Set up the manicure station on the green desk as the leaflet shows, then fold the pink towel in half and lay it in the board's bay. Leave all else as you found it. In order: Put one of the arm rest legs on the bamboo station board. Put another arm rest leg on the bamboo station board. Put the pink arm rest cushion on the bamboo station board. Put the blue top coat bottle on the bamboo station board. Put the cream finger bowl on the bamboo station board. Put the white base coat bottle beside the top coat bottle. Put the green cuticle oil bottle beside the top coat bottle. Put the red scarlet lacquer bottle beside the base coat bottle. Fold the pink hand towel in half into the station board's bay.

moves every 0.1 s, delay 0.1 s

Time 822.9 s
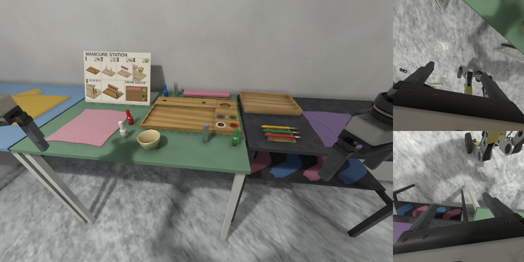C537 R576564302500600500403500476110e623510248 L394561312500600500597500524110e375517243 E486538

hold
R494501507501501500500
R484503518502503500500
R478504526502505500500
R477505528502506501500
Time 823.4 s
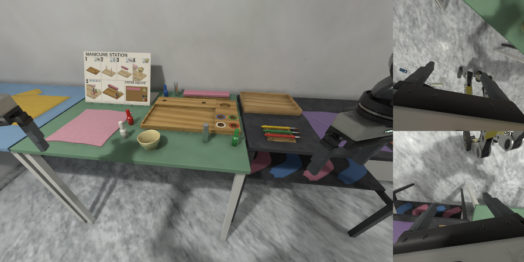C537 R572564307500600502402501479110e623515254 L394561312500600500597500524110e375517244 E486538

R477505527502506501460e484561553
R473505531503506501460e476549551
R467506537504506500475e469531551
R464507540504507500500e467515547
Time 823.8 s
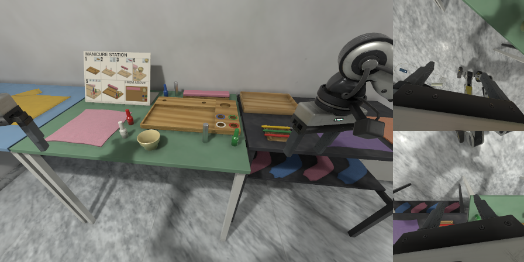C537 R558567323499600506401500489055e613541282 L394561312500600500597500524110e375517243 E486538

R463507541504507500500e470503540
R464508542505508500500e471496535
R464508542505508500500e472490531
R464508541505507501500e471488528
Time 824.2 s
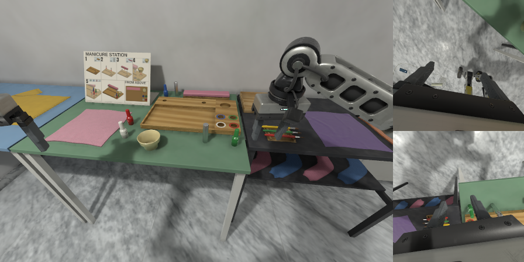C537 R545570338501599511400501500055e603542295 L394561312500600500597500524110e375516243 E486538

R465509541505507501500e468492526
R466510542504508500500e464496525
R465510542504508500500e460501523
R465511541505507500500
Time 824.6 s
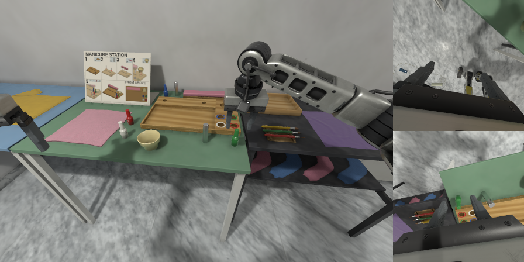C537 R527573358503598517401501513055e583538310 L394561312500600500597500524110e375517243 E486538

R466513541505507500500
R466515541505507500500
R467516540504507500500
R473517533504506500500
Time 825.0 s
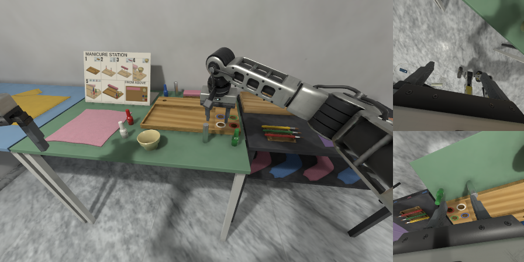C537 R514579373506597522402501522055e568538315 L394561312500600500597500524110e375517243 E486538

R481519523503504500500
R490515514502502501500
R497508506501501501500
hold
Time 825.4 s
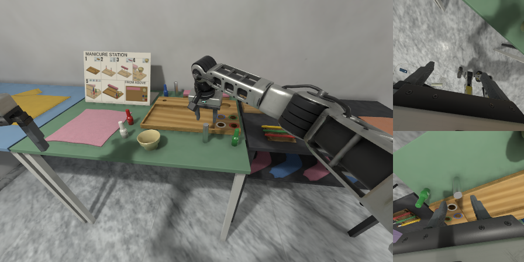C537 R507585382507597524404500528055e553539317 L394561312500600500597500524110e375517243 E486538

hold
hold
hold
R500509500
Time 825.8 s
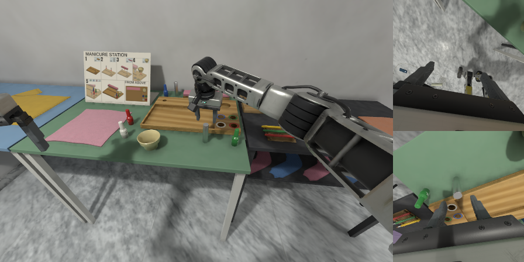C537 R507585382507597525404500528055e553539317 L394561312500600500597500524110e375517243 E486538

R500518500
R500524500
R500524500
R500522500
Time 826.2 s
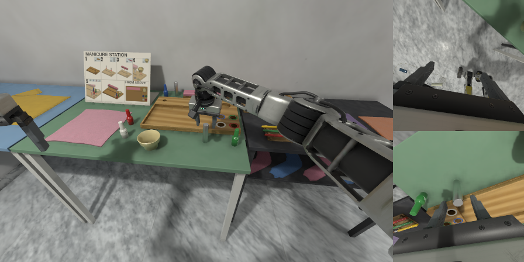C537 R507593382507597525404500528055e553542317 L394561312500600500597500524110e375517243 E486538

R500517500
R500509500
hold
R500500500
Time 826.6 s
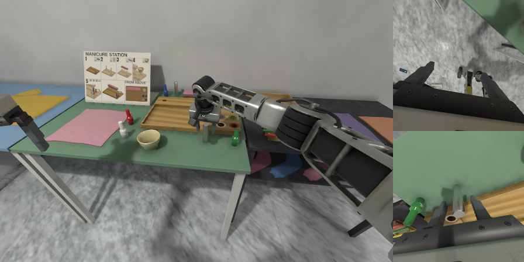C537 R507599382507597525404500528055e553545316 L394561312500600500597500524110e375517243 E486538

R500500500500500500460
R500500500500500500460
R500500500500500500460
R500500500500500500477
R500498500
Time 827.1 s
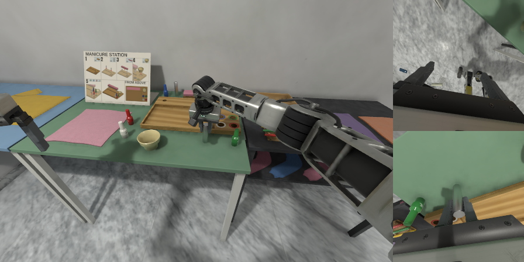C537 R507599382507597525404500528023e553545316 L394561312500600500597500524110e375517243 E486538

R501487499
R505475497500502500500
R517471489500507500500
R531474480500512500500
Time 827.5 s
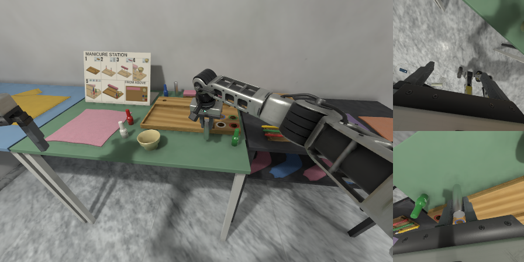C537 R510590380508597525405500532023e558542317 L394561312500600500597500524110e375517243 E486538

R541479475500516500500
R545484471500518500500
R546488469499519500500e543503486
R547489469499519500500
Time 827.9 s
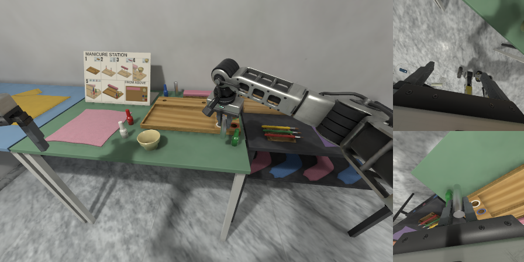C537 R526583370513596523414499552023e573541314 L394561312500600500597500524110e375517243 E486538

R548491469499519500500
R548492469499520500500
R547492469499520500500e539490476
R547493469499519499500e537487474
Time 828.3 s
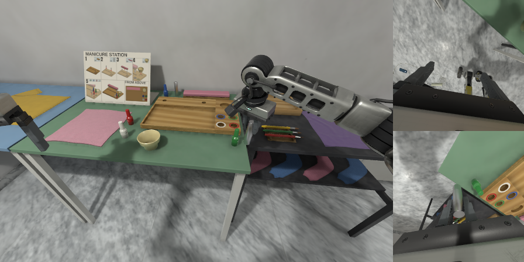C537 R546579357519597518433499574023e591541306 L394561312500600500597500524110e375517243 E486538

R547494468499519500500
R547495468499520500500
R547494469500519500500
R545495470500518500500
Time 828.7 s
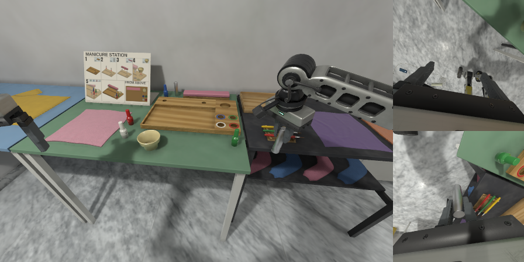C537 R567577343523597512456500590023e606537293 L393561312500600500597500524110e375517243 E486538

R537496475499515500500
R527497482499511500500
R514499491499506500500
R505500497
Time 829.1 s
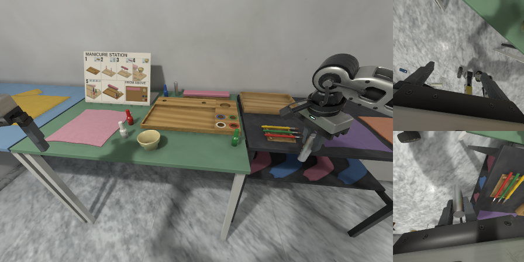C537 R581575334525597507475500597023e616533279 L394561312500600500597500524110e375517243 E486538

R500500500500501499500
hold
hold
B501500500
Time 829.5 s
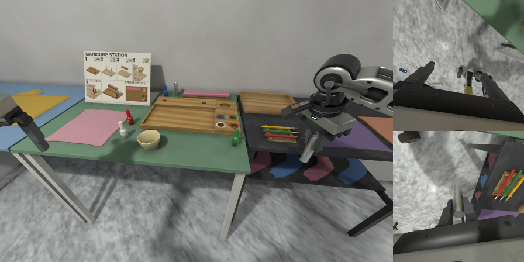C537 R582575334526596506476500597023e617533278 L394561312500600500597500524110e375517243 E486538

B508500500
B520500500
B534500500
B547500500
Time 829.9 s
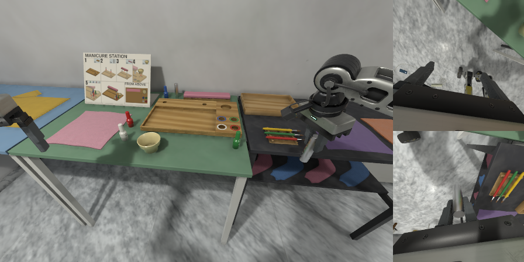C537 R581575334525596507476500597023e617533277 L393561312500600500597500524110e375517242 E486538

B555500500
B560500500
B560500499
B557500499
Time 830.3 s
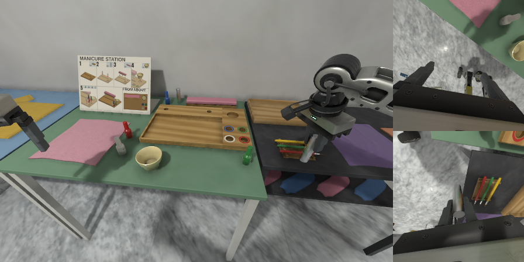C537 R582575334526596506476500597023e618533275 L393561312500600500597500524110e375517240 E486538

B549500500
B539500500
B526500500
B512500500
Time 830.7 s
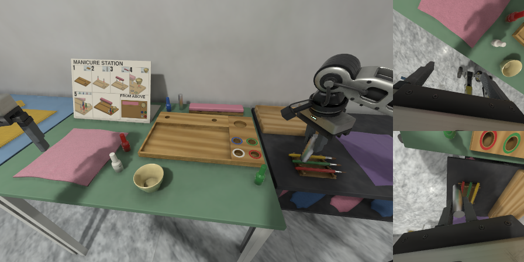C537 R582575333526596506476500597023e617533277 L394562312500600500597500524110e375517242 E486538

B503500504
B503500513
B507500524
L499501501 B511500534
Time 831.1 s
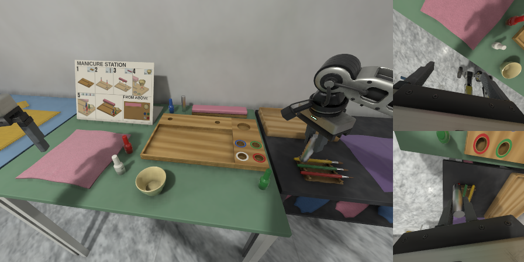C537 R582575334525596507476500597023e617533277 L393561312500600500597500524110e375517245 E486538

R499500501 B515501543
L499500499 B518501552
R499500501500499500500 B521501560
R499500500 B522501566
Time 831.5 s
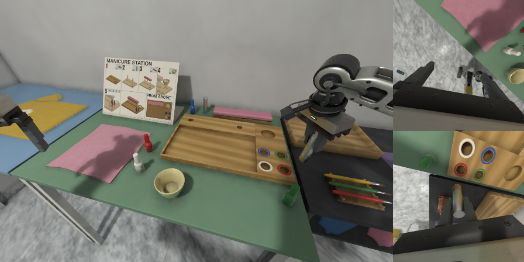C537 R581575334525596506476500597023e618533275 L393561312500600500597500524110e375517245 E486538

R499499500 B524501571
R499499500 L499500499 B525502576
B526502579
B526502580
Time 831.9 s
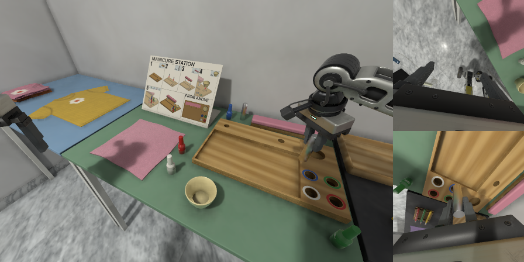C537 R581575334525597506475500597023e617533279 L393561312500600500597500524110e374517243 E486538

B526502579
B525502577
B524502573
B523501569
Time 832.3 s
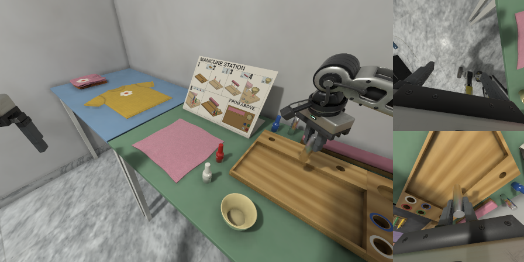C537 R581575334525597506475500597023e619533274 L393561312500600500597500524110e376517245 E486538

B521501563
L501500500 B518501556
B516501548
B513500539
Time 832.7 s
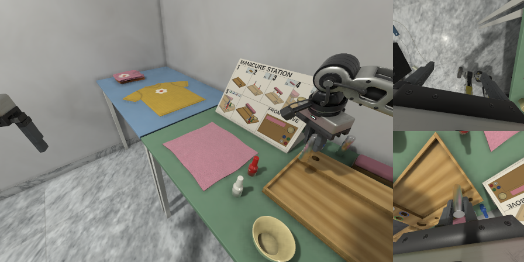C537 R581575334526596506475500597023e617533279 L393561312500600500597500524110e375517243 E486538

R501500499 L501500501 B510500529
B506500518
R501500499 B502500508
L501500500
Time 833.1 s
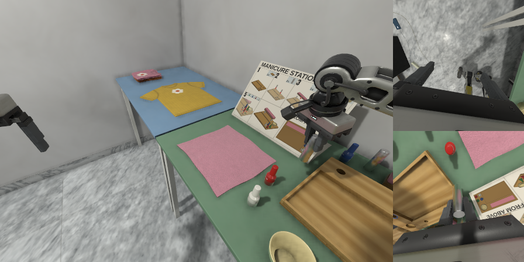C537 R581575334525596506475500597023e617533278 L393562312500600500597500524110e375517243 E486538

hold
L500500501
R500500500
hold
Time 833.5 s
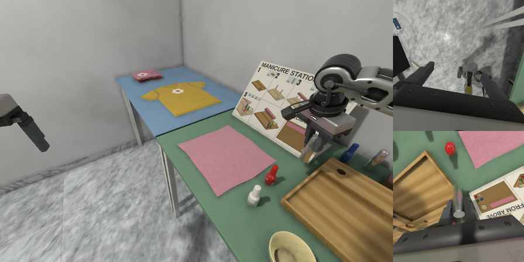C537 R581575334525597507475500597023e617533278 L394561312500600500597500524110e375517243 E486538

hold
E494500
E473501
E441503
E408504
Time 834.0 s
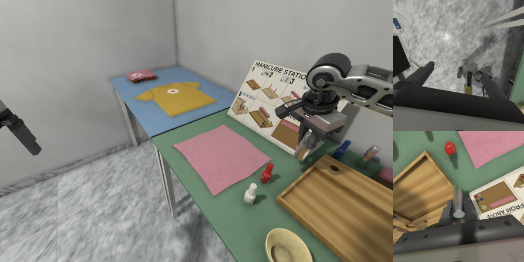C537 R575575338525597508470500595023e614533285 L389561306500600500595500530110e374517236 E483538

E382505
E369506
E371506
E388505
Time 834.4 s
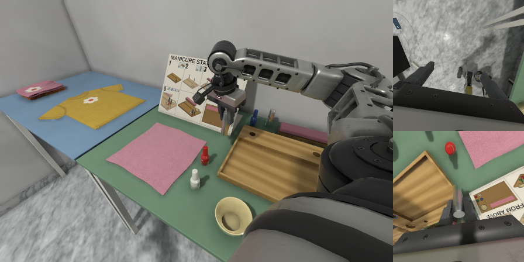C538 R513574362518597519428500570023e572532334 L364561245500600500570500572110e385516177 E455539

E419504
hold
hold
hold
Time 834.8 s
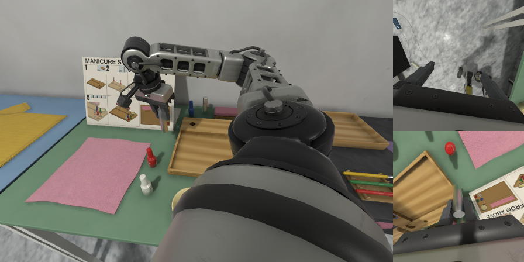C539 R468574360511597524409500541023e533532353 L366561200500600500542500591110e408516142 E435540

hold
hold
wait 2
R513500504500505500500
R528501509500510500500
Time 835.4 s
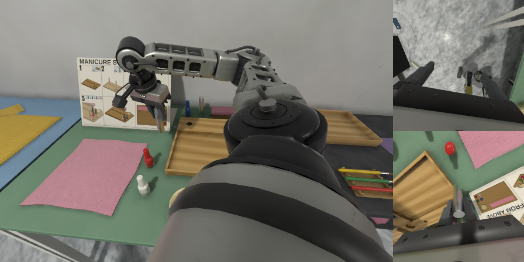C539 R466574360511597524409500541023e531532353 L367561198500600500541500591110e409516141 E434540

R541501513500514500500
R548502515500517500500
R550502516500518500500
R551502517500518500500
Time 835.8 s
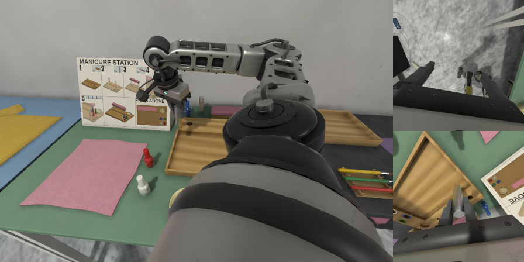C539 R485575366515597521420500560023e546527349 L367561198500600500541500591110e409516141 E434540

R550503517500518500500
R550503516500518500500
R550504516500518500500e528489478
R550504516500518500500
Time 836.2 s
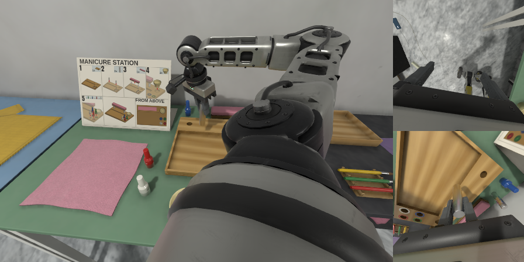C539 R507576373520597516440500580023e561519340 L367561198500600500541500591110e409516141 E434540

R550505516500518500500
R550505516500518499500
R550506516500517499500
R549508515500517500500e512497486
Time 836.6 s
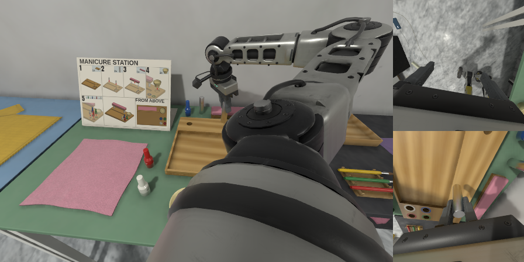C539 R528579380524597510463500593023e570515331 L367560198500600500541500591110e409516141 E434540

R547511515500517500500e509501490
R543514514500516500500
R529517509500511500500
R515517504501505499500
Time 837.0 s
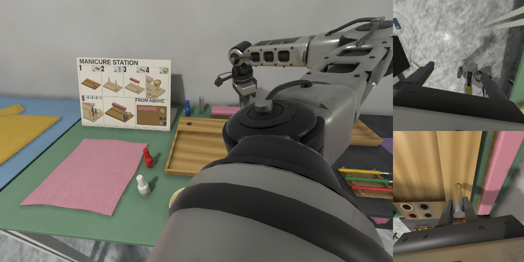C539 R549585386525597503488501599023e574515327 L367560198500600500541500591110e409516141 E434540

R505511502
R501504501500500500500
hold
hold
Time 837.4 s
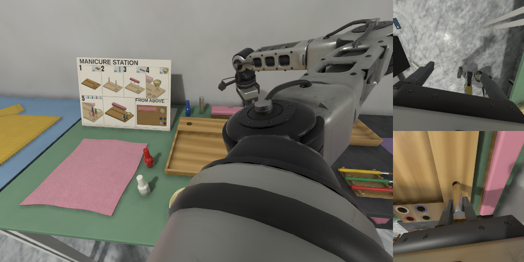C539 R550588387526597503489500599023e574515327 L367560198500600500541500591110e409516141 E434540

R499502499
R499505499
R499508499
R500509500
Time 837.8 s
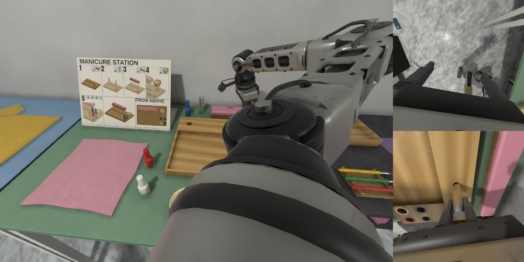C539 R550590387526597503489500599023e574515328 L367560198500600500541500591110e409516141 E434540

R500510500
R500510500
R500508500
R500506500500500500523
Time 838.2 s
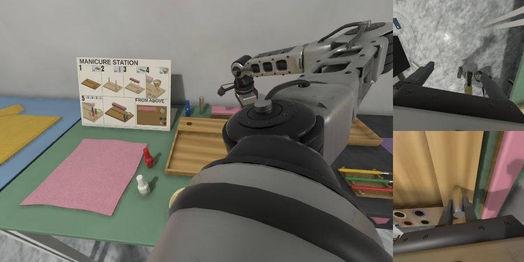C539 R550594387526597503489500599023e573516329 L367560198500600500541500591110e409516141 E434540

R500503500
hold
hold
R500498500
R500487500
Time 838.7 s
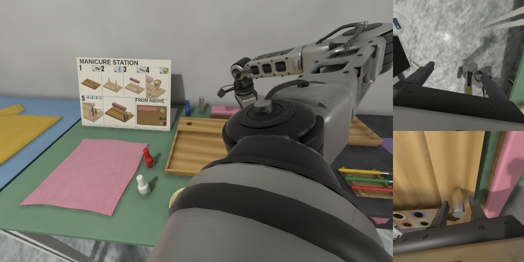C539 R550595387526597503489500599046e573516329 L367560198500600500541500591110e409516141 E434540

R499474501e505498494
R493468506500497500500e502500498
R484470513500492500509
R474477521500487500500
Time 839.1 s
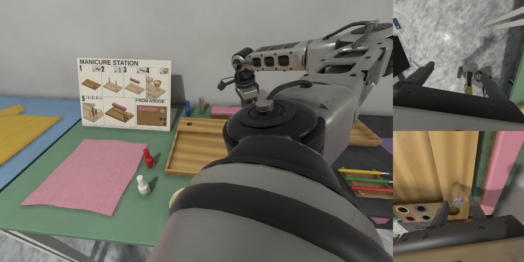C539 R549586388525597504487500599046e574516328 L367561199500600500541500591110e409516141 E434540

R468484527500484500500
R464490529500483500500
R464494530500482500500
R464497530500482500500
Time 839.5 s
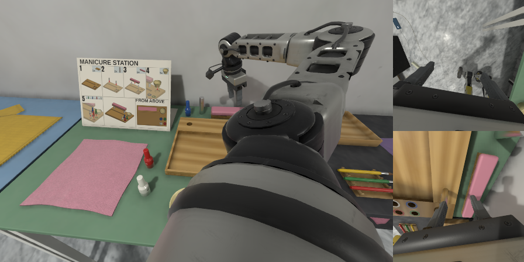C539 R536578398524597509466500594055e566518336 L367561198500600500541500591110e409516141 E434540

R464499529500482500500
R464502529501482500500
R464504530501483500500
R464507529501483500500
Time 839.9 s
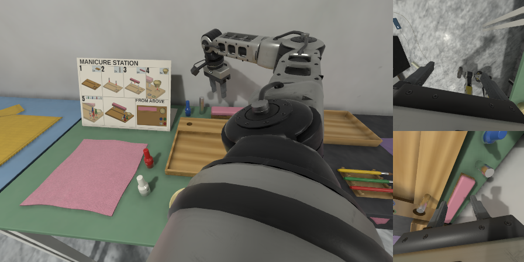C539 R520578411521597514442500581055e553524346 L367561198500600500541500591110e409516141 E434540

R466510527501483500500
R474514522501487500500
R483515515501492500500
R492510507501496500500
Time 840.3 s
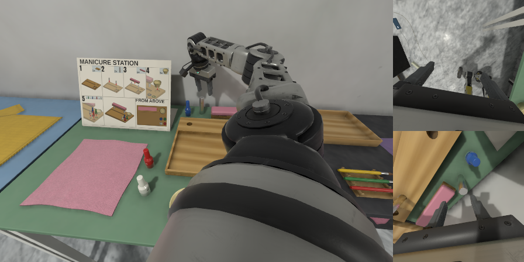C539 R506582422517597519424500566055e537531352 L367561198500600500541500591110e409516141 E434540

R498503502
hold
hold
R501508501
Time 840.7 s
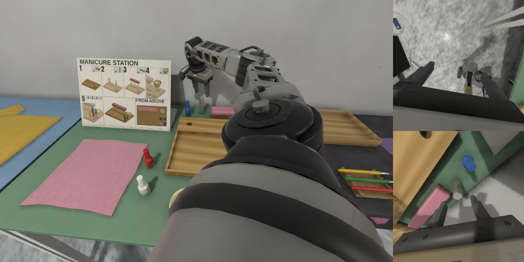C539 R504585424516597520422500563055e535532353 L367561198500600500541500591110e409516141 E434540

R502517501
R502523500
R500524500
R500522500
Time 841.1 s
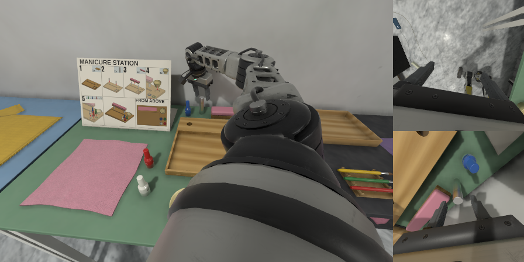C539 R504591424516597520422500563055e535533352 L367561198500600500541500591110e409516141 E434540

R500517500
R500509500
hold
R500500500
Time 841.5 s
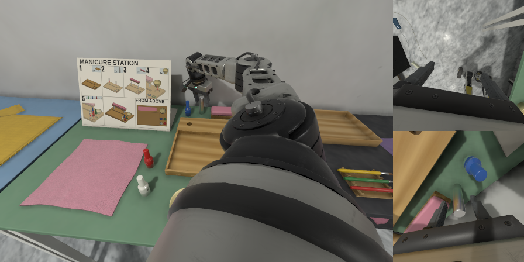C539 R504598424516597520422500563055e534535353 L367561198500600500541500591110e409516141 E434540

R500500500500500500460
R500500500500500500460
R500500500500500500460
R500500500500500500477
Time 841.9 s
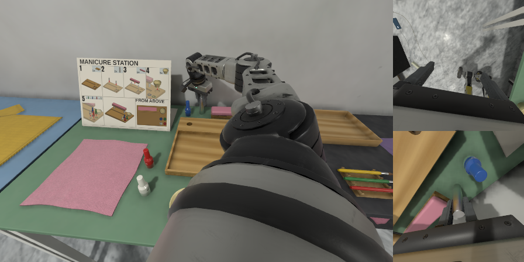C539 R504598424516597520422500563023e534535353 L367561198500600500541500591110e409516141 E434540

R500498500
R499486499
R498473496
R492468483
R485471468
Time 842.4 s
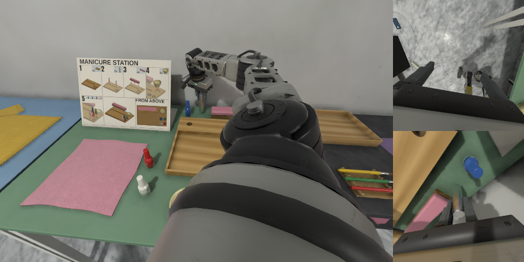C539 R504592423516597520422500563023e535534352 L367561198500600500541500591110e409516141 E434540

R480478458
R478487454
R478497453
R480505455
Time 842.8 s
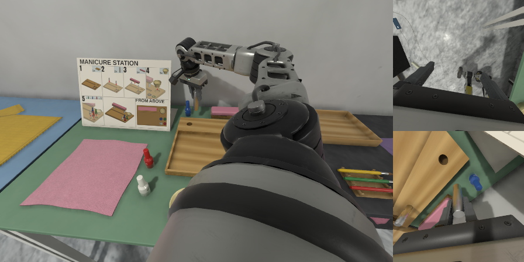C539 R496583407516596521422499563023e543529350 L367561198500600500541500591110e409516141 E434540

R486514468
R492519483
R496514493499500500500
hold
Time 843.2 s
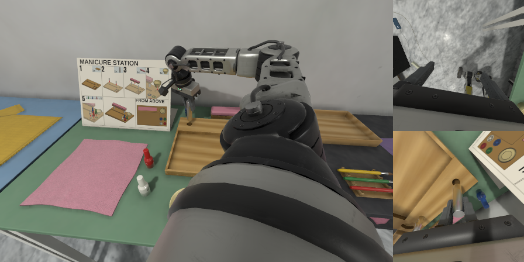C539 R490587394516597521422500563023e545528349 L367561198500600500541500591110e409516141 E434540

hold
hold
R501503501
R501505502500500499500
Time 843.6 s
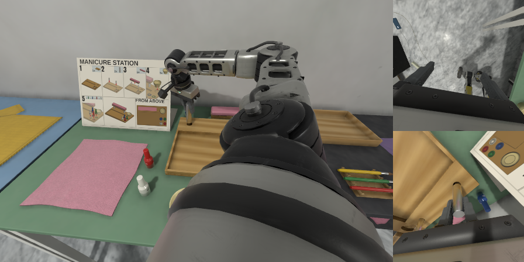C539 R490589393516597520422500563023e545528350 L367561198500600500541500591110e409516141 E434540

R500507501
R500509500
R500510500
R500510500
